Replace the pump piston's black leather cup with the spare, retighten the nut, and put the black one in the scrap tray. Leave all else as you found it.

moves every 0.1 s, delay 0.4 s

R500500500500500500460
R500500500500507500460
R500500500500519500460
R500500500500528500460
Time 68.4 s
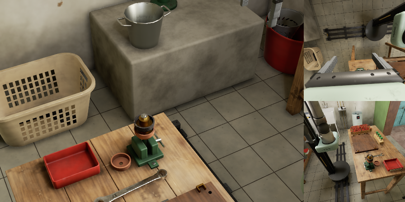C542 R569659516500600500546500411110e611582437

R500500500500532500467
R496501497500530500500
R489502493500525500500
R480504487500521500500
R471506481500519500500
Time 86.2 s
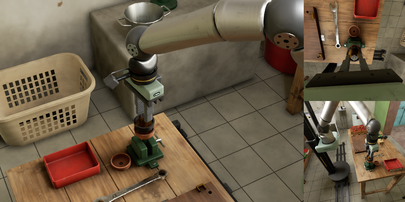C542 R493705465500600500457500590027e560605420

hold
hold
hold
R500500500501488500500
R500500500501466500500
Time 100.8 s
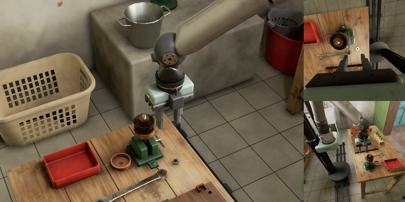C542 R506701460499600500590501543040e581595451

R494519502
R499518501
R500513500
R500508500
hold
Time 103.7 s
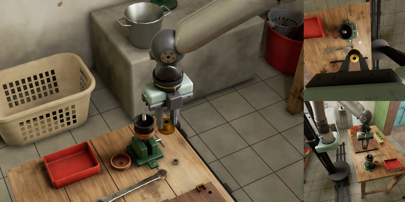C542 R510700447500600500591500542027e586591444

R505545495e472516505
R503540497e474517504
R502533499
R501523500
R500515500
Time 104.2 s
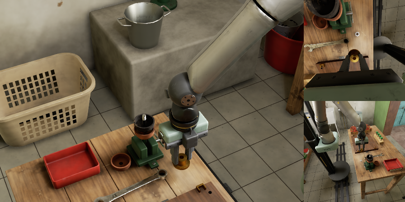C542 R518723439500600500591500542027e574597446

R500507500
R500502500
hold
hold
R500500500500500500512
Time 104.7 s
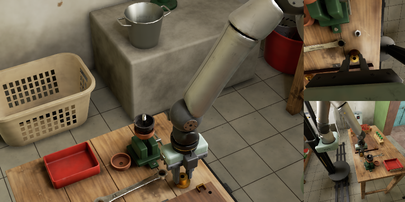C542 R518738439500600500591500542027e566603447

hold
hold
hold
R500496500
R500488500
R500475501500500500530
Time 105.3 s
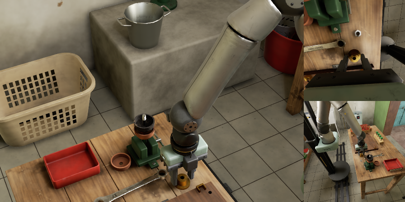C542 R518738439500600500591500542039e566603446

R499462501
R496454504
R493452507
R488453512500500500500
R483456518
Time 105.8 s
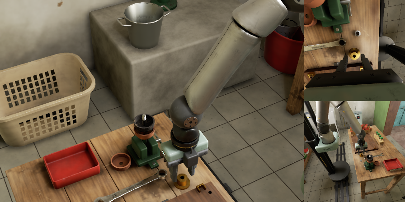C542 R518730439500600500591500542068e574597446

R477464525
R471475530
R467485534
R466494535
R471502531
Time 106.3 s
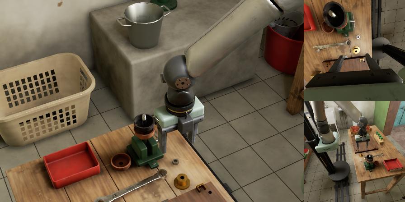C542 R512704446500600500591500542069e584592445

R478509523
R487514514
R495518505
R499519501
R500520499
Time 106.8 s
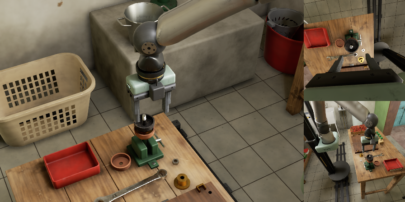C542 R496700463500600500591500542069e574600454

R500517500
R500512500
R500507500
hold
hold
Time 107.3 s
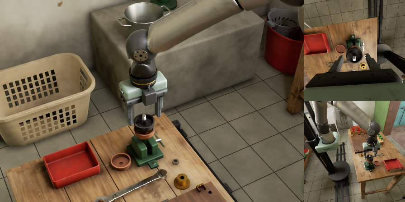C542 R493710465500600500591500542069e570604457

R500500500500500500480
hold
hold
hold
R500500500500500500497
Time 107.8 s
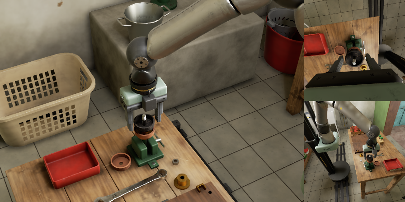C542 R493712466500600500591500542069e569605457

hold
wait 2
R500494500
R500487500
R500482500
R500481500
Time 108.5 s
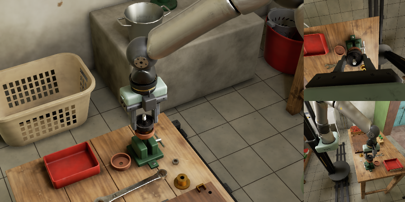C542 R493712466500600500591500542051e569605457

R500481500
R499482499
R493485493
R485488486
R474493477
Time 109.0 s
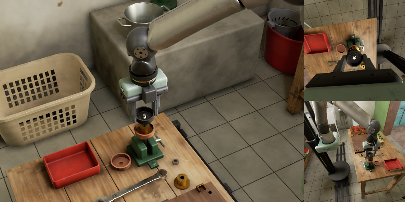C542 R493702465500600500591500542051e572602455

R467497471
R462501467
R462504467
R463510468
R464516469
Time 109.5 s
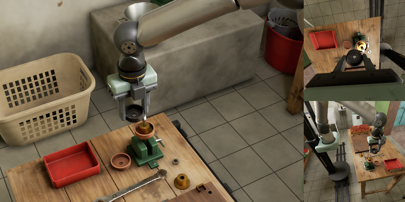C542 R483698456500600500591500542051e566605452

R467523470
R470530473
R476537479
R481543484
R486547488
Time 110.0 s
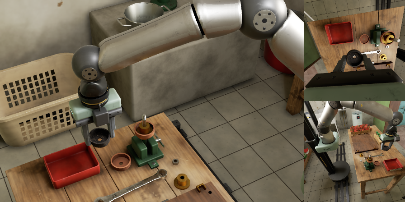C542 R461706437500600500591500542051e549619444

R491548492
R495542496
R498535498
R499525499
R500516500
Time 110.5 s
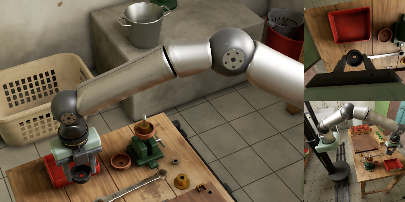C542 R453728430500600500591500542051e537637439

R500507500
hold
R500500500
hold
R500500500500500500511
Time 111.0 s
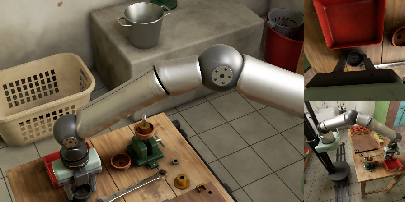C542 R453741430500600500591500542051e534644439

hold
hold
hold
R500498500
R500489500
R500481501500502500507
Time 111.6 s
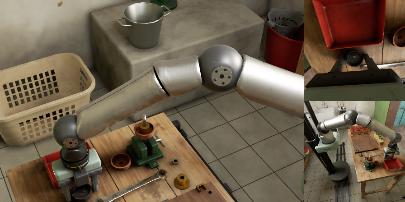C542 R453741430500600500591500542062e534644439

R501481501500508500500
R502485502500515500500
R504488504500518500500
R506490506500519500500
R508491509500519500500
R510491510500519500500
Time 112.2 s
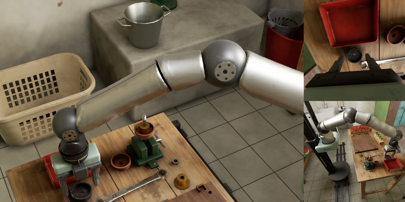C542 R453734430500600500594500534069e536639438

R511493512500519500500
R512495512500519500500
R513496514500519499500e508488507
R513497513500518500500
R513499514500518500500
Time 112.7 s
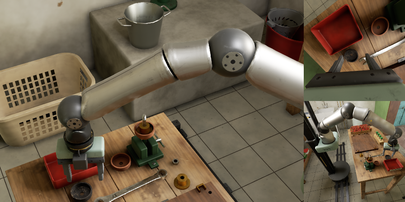C542 R457728434499600500600501498069e540631439

R513499513500519500500
R513500514500519500500
R513500514500519500500
R513501514500519499500
R513501513500519499500
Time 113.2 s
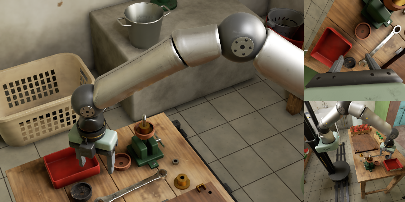C542 R464726442499600500593501463069e545625441

R513502513500518500500
R512504513500518500500
R510505512500519500500
R508506509500519500500
R507507507500518500500
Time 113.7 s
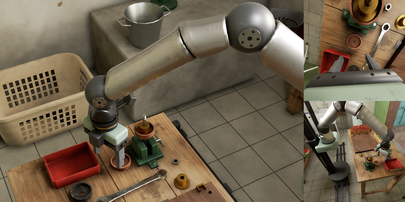C542 R471727449500600500573500432069e548620442

R505508505500519500500
R503508503500519500500
R502507501500518500500
R501505501500518500500
R501503501500518500500
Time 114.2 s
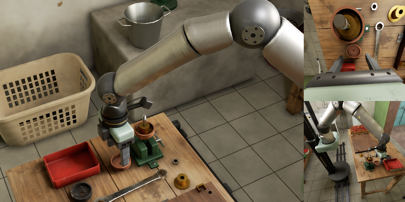C542 R476731455500600500541500409069e549619442

R500502500500511500500
hold
R500500500
hold
hold
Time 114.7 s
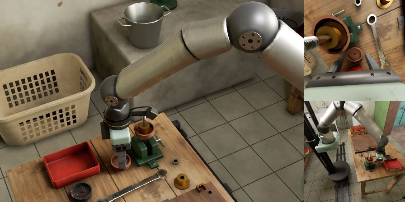C542 R477733455500600500512500401069e547620439

hold
R500506500
R500513500
R500517499
R500516499
R500511500
hold
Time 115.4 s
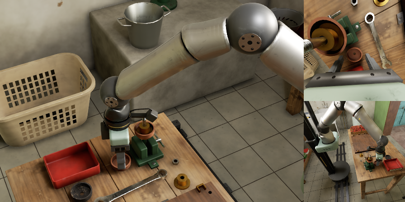C542 R477735455500600500512500401069e546621439

hold
R500500500500500500480
hold
hold
hold
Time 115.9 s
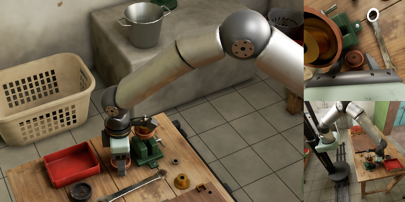C542 R477741455500600500512500401069e545624440

hold
hold
R500497500
R500493500
R500481500500495500500
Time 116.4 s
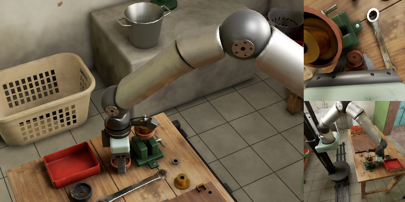C542 R477741455500600500512500401051e545624440

R501468500500491500500
R502456501500489500500
R503451502500488500500
R505449504500488500500
R509449505500489499500
R514452509500489499500
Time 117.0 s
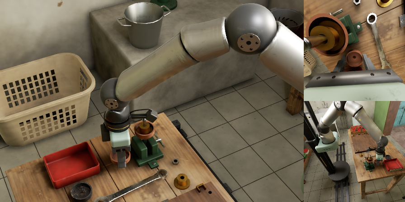C542 R477730455500600500521500402051e550617440

R519458512500489500500
R525472516500489500500
R528488518500489500500
R522502515500488499500
R513508509500489499500
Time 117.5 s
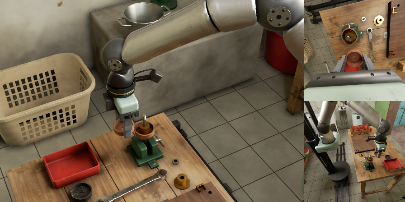C542 R482703458500600500542500409051e564603441

R505507503500494500500
hold
hold
hold
R500504500
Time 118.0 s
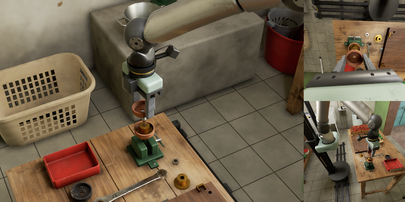C542 R493700465500600500559500419051e570599444

R500507500
R500507500
R500505500
R500504500
R499505500
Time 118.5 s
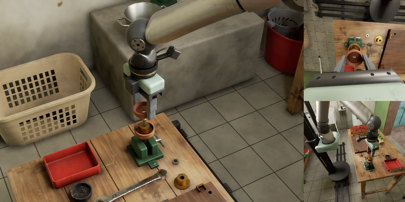C542 R493701465500600500559500420051e570599444

R500510500
R500515500
R500516500
R500515500
R500512500
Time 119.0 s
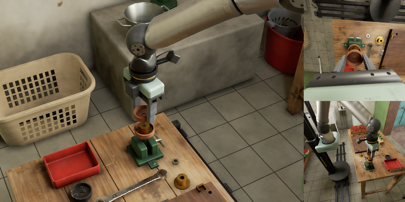C542 R493704465500600500559501420051e568600444

R500508500
hold
hold
R500500500500500500512
hold
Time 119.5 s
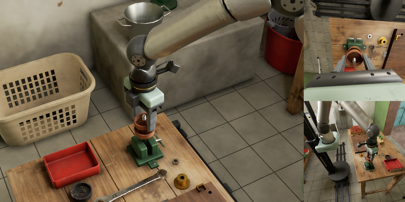C542 R493712465500600500559500420051e566603445

hold
hold
R500499500
R500492500
R500483500
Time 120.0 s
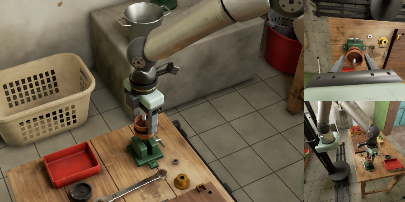C542 R493712465500600500559500420063e566603445

R500476500
R501474499500499500477
R505479494500495500500
R512486487500490500500
R522493478500488500500
R529498470500488500500
